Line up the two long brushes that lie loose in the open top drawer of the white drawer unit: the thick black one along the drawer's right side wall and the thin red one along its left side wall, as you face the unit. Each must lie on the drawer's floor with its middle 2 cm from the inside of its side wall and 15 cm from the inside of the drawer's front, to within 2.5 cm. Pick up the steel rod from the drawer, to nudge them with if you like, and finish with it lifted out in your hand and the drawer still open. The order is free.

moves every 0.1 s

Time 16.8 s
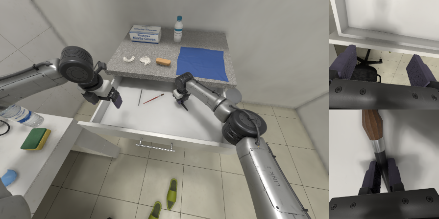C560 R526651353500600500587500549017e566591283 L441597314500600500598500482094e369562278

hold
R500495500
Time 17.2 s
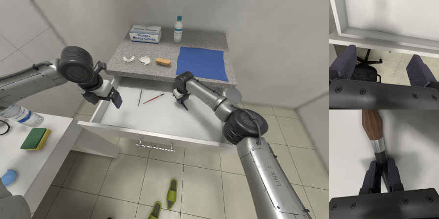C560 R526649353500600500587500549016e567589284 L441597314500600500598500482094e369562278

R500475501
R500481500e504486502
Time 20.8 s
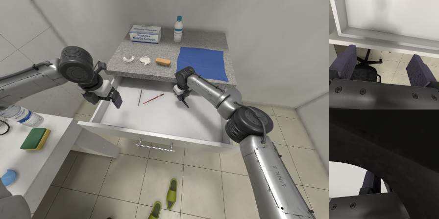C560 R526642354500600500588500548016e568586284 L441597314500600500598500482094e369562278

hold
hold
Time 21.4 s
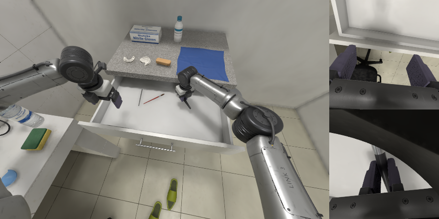C560 R531641350503600501591497541016e575584283 L441597314500600500598500482094e369562278

R544496470500518495500
R545497469500519494500
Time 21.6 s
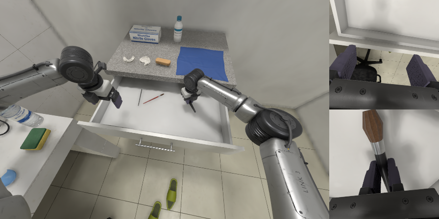C560 R540640344506600501595494529016e586584280 L441597314500600500598500482094e369562278

R544498469501519494500e545492481
R544500469501519494500
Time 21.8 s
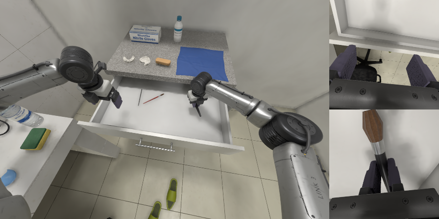C560 R549639338511599500598489516016e595582275 L441597314500600500598500482094e369562278

R545501469501519494500
R543505470500518494500
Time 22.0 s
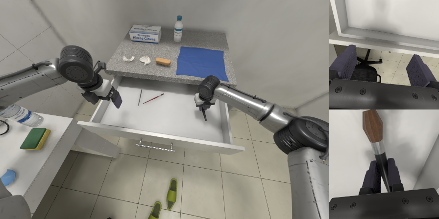C560 R558639331515599500599485502016e604581271 L441597314500600500598500482094e369562278

R539508473500516495500
R534511477500512496500
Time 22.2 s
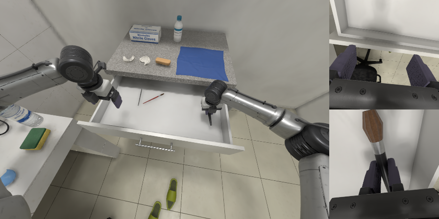C560 R566641326519598498598481491016e610582266 L441597314500600500598500482094e369562278

R529513481500507498500
R522515486500503499500
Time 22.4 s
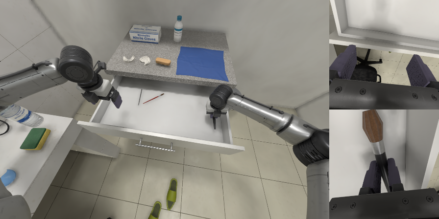C560 R572644321520598497597480485016e615583262 L441597314500600500598500482094e369562278

R517516490
R510516494
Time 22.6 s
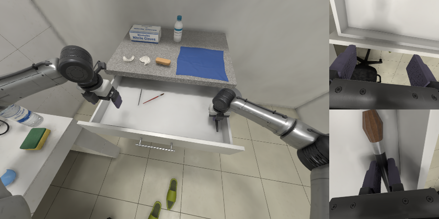C560 R576647319520598497597479484016e617584259 L441597314500600500598500482094e369562278

R506513497500500500510e502503497
R503508499
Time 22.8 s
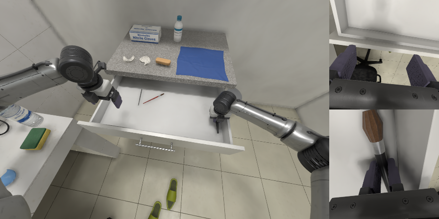C560 R578650318520598497597479484016e618586258 L441597314500600500598500482094e369562278

hold
hold
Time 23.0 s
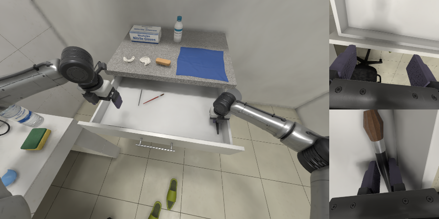C560 R578651318520598497597479484024e618586258 L441597314500600500598500482094e369562278

hold
hold
hold
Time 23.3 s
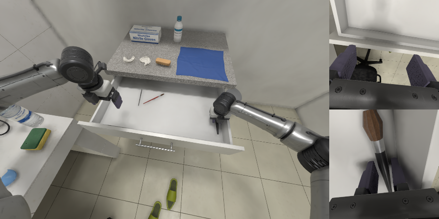C560 R578651318520598497597479484026e618586258 L441597314500600500598500482094e369562278

hold
R498491500 L508508510500505500466
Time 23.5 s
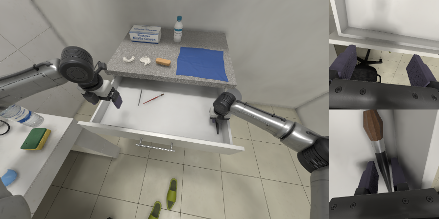C560 R578651318520598497597479484026e618586258 L441597314500600500598500481094e369562278

R496481500 L517516520500511500500
R495468502500500501500 L525524529500516500500
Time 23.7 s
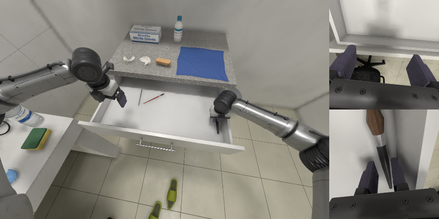C560 R577646318520598497597479484026e618584258 L446602319500600500596500472092e372563281

R496461503501500503500 L529528533500518500500
R495458501501500506500 L530532534500519500500
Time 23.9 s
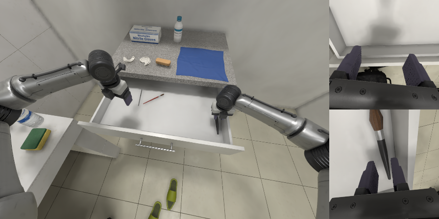C560 R576637319518598498597482484026e619581258 L452608326500600499591500460074e378566287

R495459500501500509500e508483494 L529533534501519500500
R495462500501500510500e509483492 L529533533501519500500
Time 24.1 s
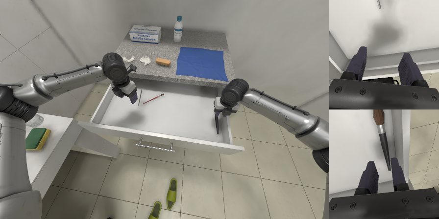C560 R575629319511599498598489484026e621578257 L458615333500600500585500448060e385568292

R497466501502500509500 L529533533501519500500
R498472501501500508500 L528535533500519500500
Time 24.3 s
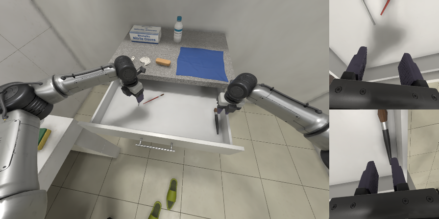C560 R574622319505600500599495484026e622575255 L464622340500600500577500436060e392572297

R499479500501500506500 L527536532500519500500
R499488500 L525534530501518499500e536513515
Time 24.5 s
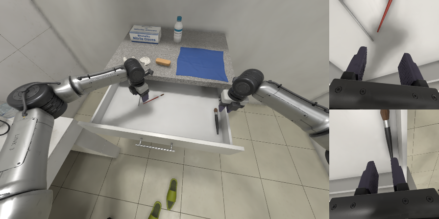C560 R574618319501600500599499484026e623574254 L469629346500600499568500426060e400576300

R499496500500500501500 L523532527501517499500
R499500500 L519527524501514500500
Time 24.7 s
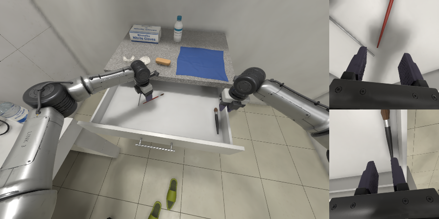C560 R574617319500600500599500484026e623573254 L474635352500600499559499419060e407577303

L515522519501511500500
L509514511501507500500
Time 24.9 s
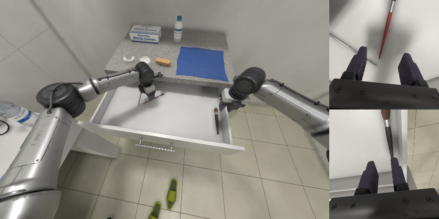C560 R574617319500600500599500484026e623573254 L477639355500600500553500415060e413580304

hold
hold
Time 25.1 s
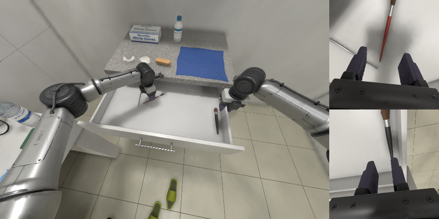C560 R574618319500600500599500484026e623573254 L477640356500600500552500414060e414581305

hold
L506505504500500500465
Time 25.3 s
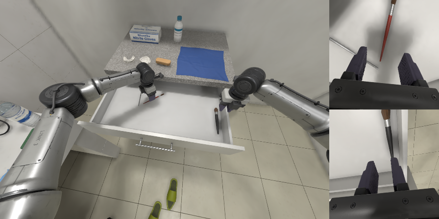C560 R574618319500600500599500484026e623573254 L477640356500600500552500415060e414581305

L513512507
L514517507
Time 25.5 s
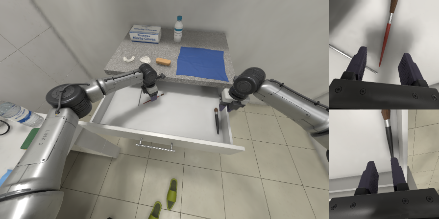C560 R574618319500600500599500484026e623573254 L480643358500600500552500414060e418582305

L510518506
L505518504
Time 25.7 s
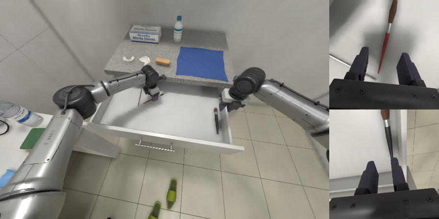C560 R574618319500600500599500484026e623573254 L482647359500600500552500414049e421585306

L502516502500500500460
L501513501
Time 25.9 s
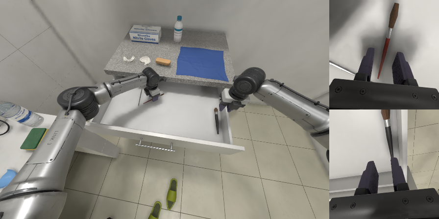C560 R574618319500600500599500484026e623573254 L482650359500600500552500414031e423587305

L501511500
hold
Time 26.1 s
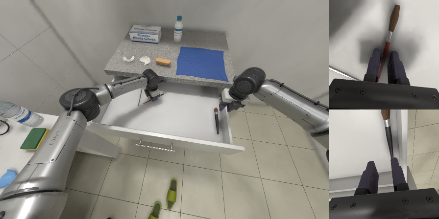C560 R574618319500600500599500484026e623573254 L482652359500600500552500414014e423588305

L500502500
hold
L500500500500500500486
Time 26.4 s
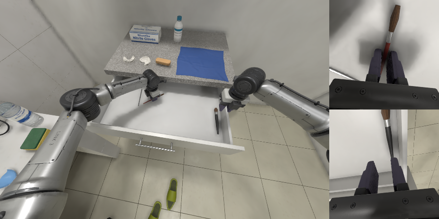C560 R574618319500600500599500484026e623573254 L482652359500600500552500414014e423588305

hold
hold
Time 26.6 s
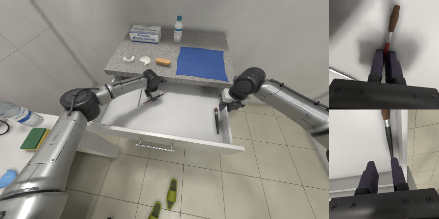C560 R574618319500600500599500484026e623573254 L482652359500600500552500414007e423588305

hold
hold
hold
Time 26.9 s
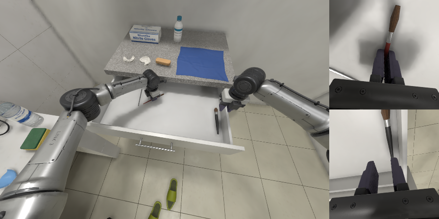C560 R574618319500600500599500484026e623573254 L482652359500600500552500414006e423588305

L500494500
L500485500
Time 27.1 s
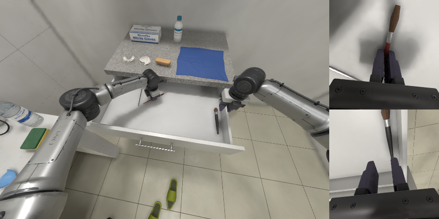C560 R574618319500600500599500484026e623573254 L482651359500600500552500414006e423588305

L500477501
L499476501e495485501
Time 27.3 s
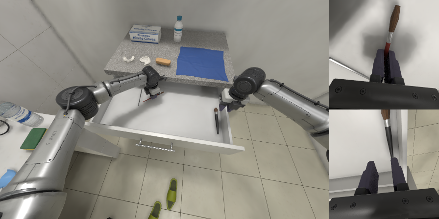C560 R574618319500600500599500484026e623573254 L482646359500600500552500414006e422586306

L500482500
L500491500
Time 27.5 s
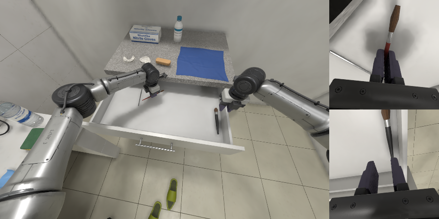C560 R574618319500600500599500484026e623573254 L482642359500600500552500414006e422583306

hold
hold
L500500500
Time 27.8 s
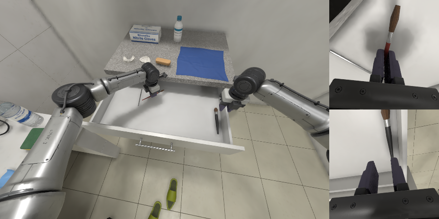C560 R574618319500600500599500484026e623573254 L482642359500600500552500414006e422583306

L492499498501496501500
L477497495502490502500
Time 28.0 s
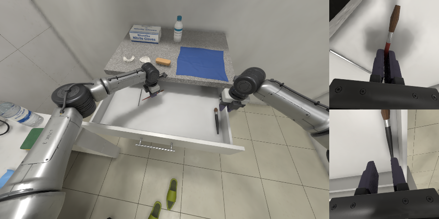C560 R574617319500600500599500484026e623573254 L481642359499600500553500415006e421582306

L463496493502485504500
L456496491502482504500
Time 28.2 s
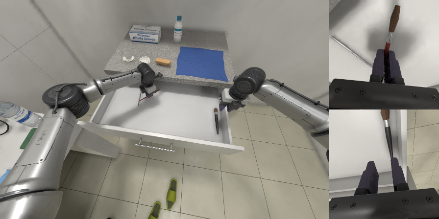C560 R574617319500600500599500484026e623573254 L474641357497600502562503421006e414582304

L455496490503481505500e463492489
L455497489503481505500e464491488
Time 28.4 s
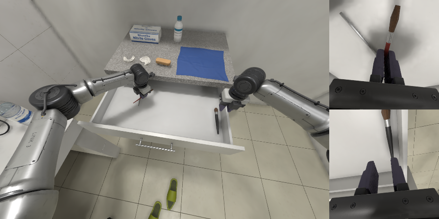C560 R574618319500600500599500484026e623573254 L465641355493600504572507431006e406580302

L455498489503481505500
L454499490503481505500
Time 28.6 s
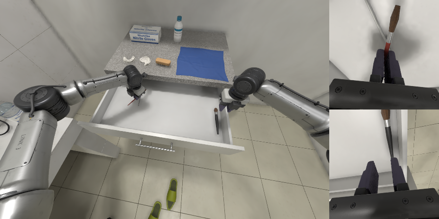C560 R574618319500600500599500484026e623573254 L455640353489599505580511442006e399579299

L454500490503481504500
L454502490503481505500
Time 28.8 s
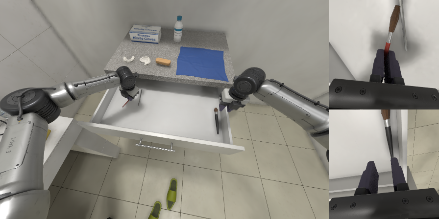C560 R574618319500600500599500484026e623573254 L446640351486599505587515453006e392578296

L455504489503481505500
L456505489503481505500e474496483
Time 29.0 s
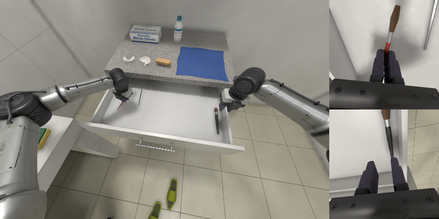C560 R574618319500600500599500484026e623573254 L436641349481598505592519466006e386578292

L458508490502483504500
L462511492502488503500
